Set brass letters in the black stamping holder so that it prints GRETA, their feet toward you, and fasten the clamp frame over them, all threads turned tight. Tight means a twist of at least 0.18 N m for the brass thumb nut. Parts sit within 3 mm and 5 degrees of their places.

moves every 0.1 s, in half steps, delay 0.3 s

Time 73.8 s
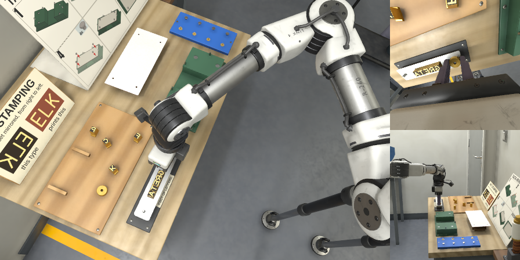C566 R499684309500600499545500589025e574606357

R501500503500622500500e501488498
R501500503500624500500
R501500503500624500500e497492498
R502500501500624500500
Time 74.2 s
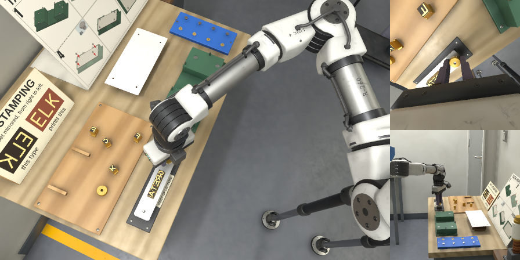C566 R499684309500600500591500542025e574605357

R502500501498624499500e499486497
R502500501498624499500
R501500503499624497500e497490498
R502500501499624497500
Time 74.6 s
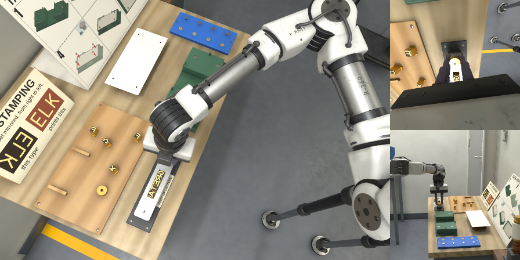C566 R499684309499600500594501465025e573604357

R502500501500624500500e498486496
R502500501500624500500
R502500501498624499500e498486496
R502500501498624499500
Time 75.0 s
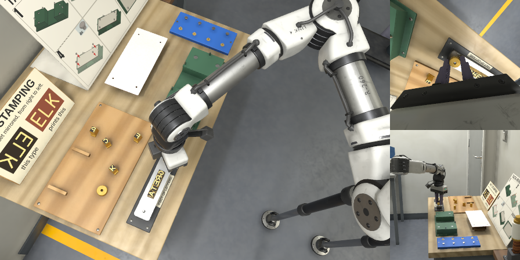C566 R499684309500600500531500405025e573602356

R502500501498624499500e498484496
R502500501500624500500
R502500501500624500500e496486495
R502500501500624500500
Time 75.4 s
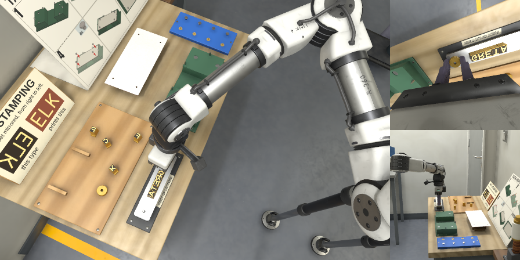C566 R499684309500600500436500423025e572598355

R502500501498624499500e501480496
R502500501498622499500
R502500501500622500500
R502500501500596500500e497482493
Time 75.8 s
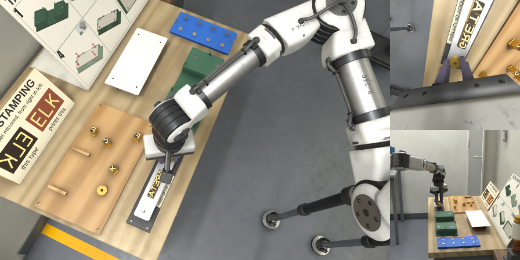C566 R499684309500600500400500503025e572595355

R502500501500550500500
hold
hold
hold
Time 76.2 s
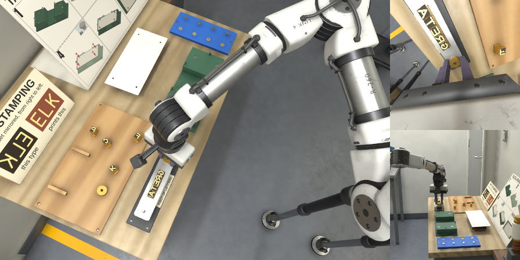C566 R499684309500600500423500563025e571592353

R502500501501500498510
R502500501501500498507
hold
hold
hold
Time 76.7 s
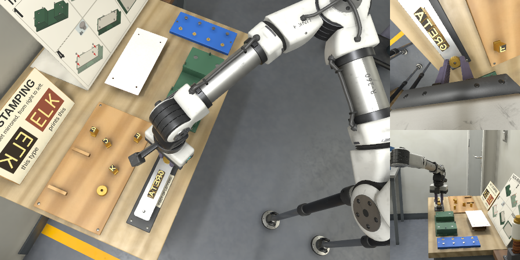C566 R499684309500600500423500564025e571592353

R498498499
R498498499500472500500
R500500500500426500500
R500502500500392500500e504520508
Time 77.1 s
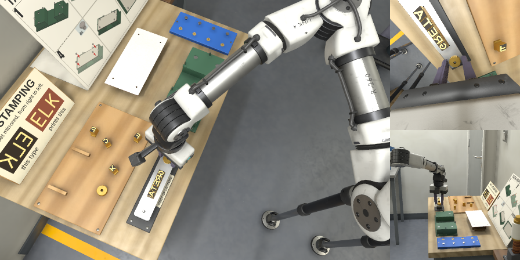C566 R499684309500600500423500564032e571592353

R500500500500380500500e504514505
R500500500500378500500
R500500500500378500500e504514505
R500500500500378500500
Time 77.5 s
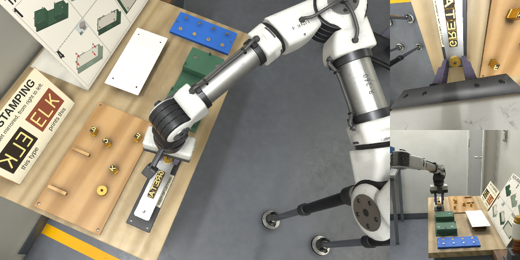C566 R499684309500600500400500501032e572595354

R500500500502378501500e501512503
R500502500500378500500
R500500500500378500500e505506503
R500500500500378500500
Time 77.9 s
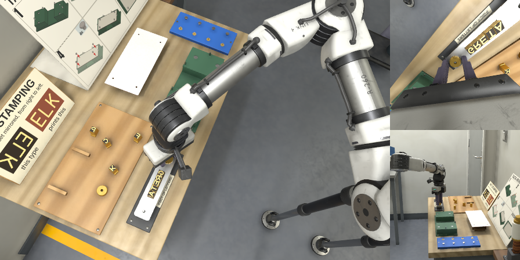C566 R499684309500600500437500422032e572599356

R500500500502376501500e503506502
R500500500502376501500
R500500500500378500500e499512502
R500500500501378498500
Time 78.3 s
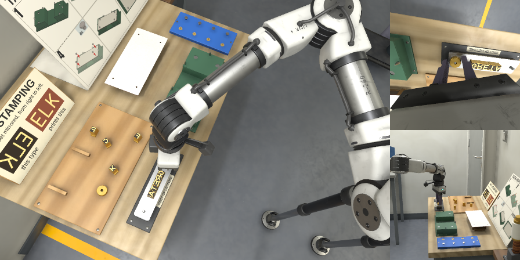C566 R499684309500600500522500402032e573601356

R500500500502378501500e502504501
R500500500500378500500
R500500500500378500500e503504502
R500500500500378500500
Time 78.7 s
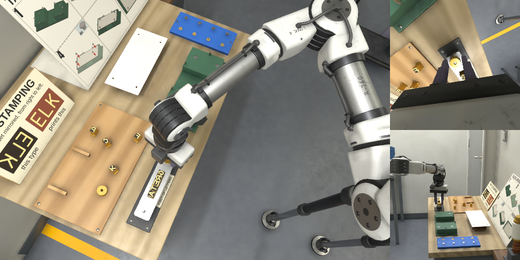C566 R499684309500600500590500457032e573603357

R500500500502378501500e503504502
R500500500502378501500
R500500500500378500500e503504502
R500500500500404500468
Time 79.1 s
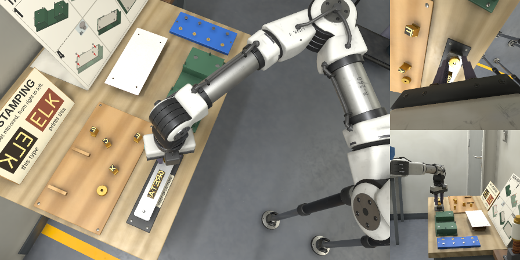C566 R499684309500600500590500543032e574605357

R500500500500452500500
hold
hold
hold
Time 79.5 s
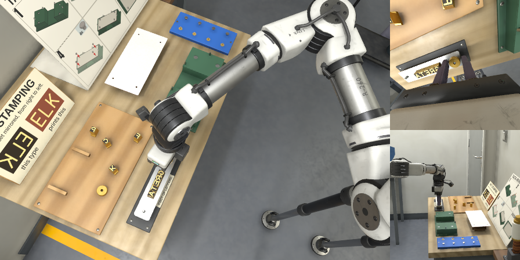C566 R499684309500600500545500589026e574606357

hold
R501500503500528500500
R501500503500574500500e498496499
R501500503500610500500
R501500503500622500500e501490498
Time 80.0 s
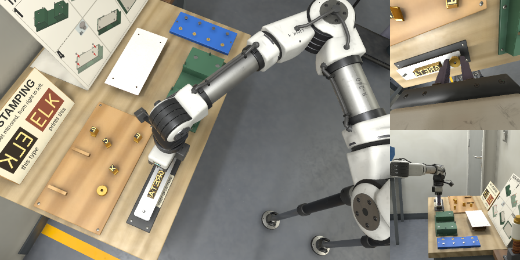C566 R499684309500600500546500589025e574606357

R501500503500624500500
R501500503500624500500e499488497
R501500503500624500500
R501500503500624500500e497490498
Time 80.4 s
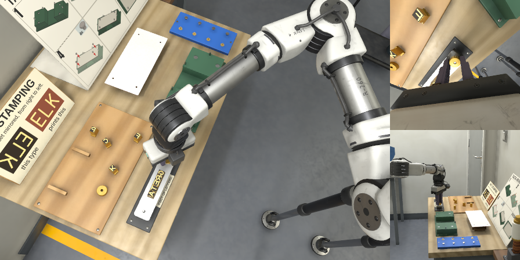C566 R499684309500600500595500531025e574605357

R501500503498624499500
R502500501498624499500e498486496
R502500501501624498500
R502500501501624498500e493488496
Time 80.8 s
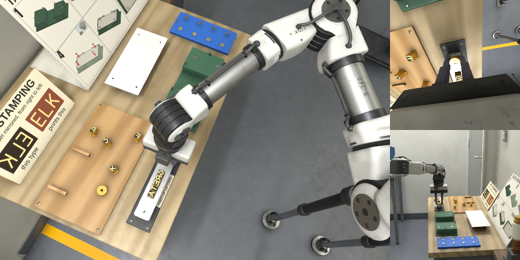C566 R499684309499600500589500455025e573603357

R502500501498624499500e495490497
R502500501500624500500
R502500501500624500500e499488497
R502500501500622500500e496486495
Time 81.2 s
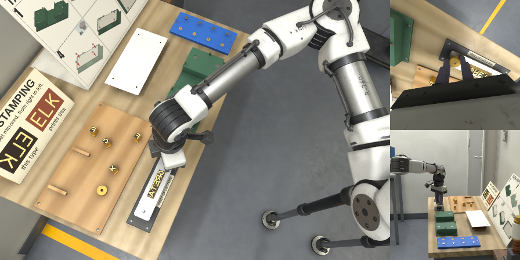C566 R499684309500600500508500400025e573600356

R502500501498622499500e496486495
R502500501498622499500
R502500501500624500500e496486495
R502500501500624500500e501480496
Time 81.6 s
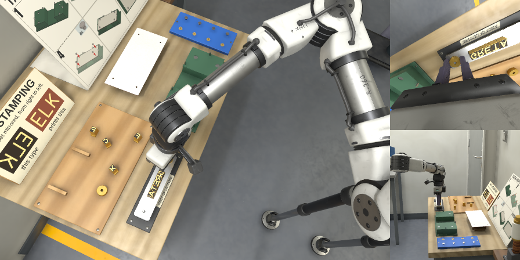C566 R499684309500600500427500431025e572598355

R502500501500622500500
R502500501500622500500e497482493
R502500501500596500500
R502500501500548500500
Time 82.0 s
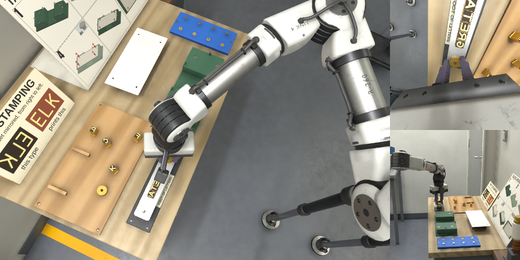C566 R499684309500600500400500504025e572596355

R502500501500514500500
hold
hold
R502500501500500500510
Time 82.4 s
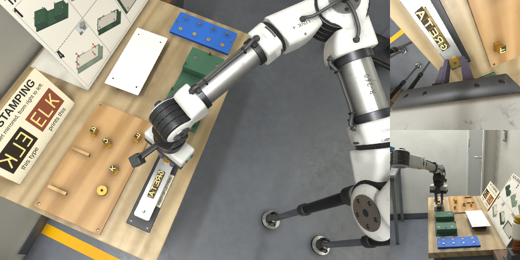C566 R499684309500600500423500564025e571593354

R502500501500498500507
hold
hold
hold
hold
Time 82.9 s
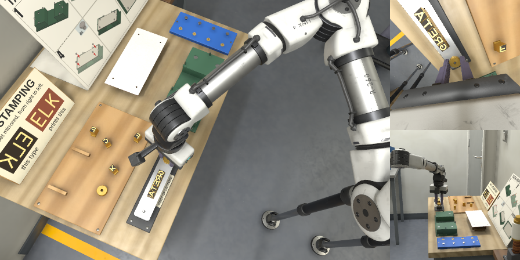C566 R499684309500600500423500564031e572593354

R498500499500474500500
R500500500500426500500e499506502
R500500500502392501500
R500500500502380501500e502514504
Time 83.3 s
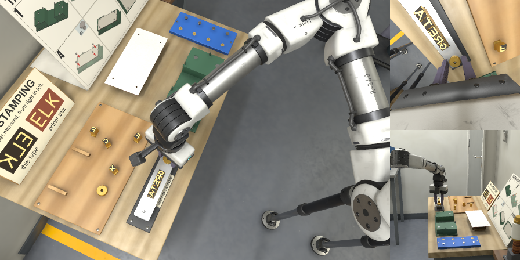C566 R499684309500600500419500559032e572594354

R500500500501378498500
R499500502501378498500e504512505
R500500500500378500500
R500500500500378500500e502512504
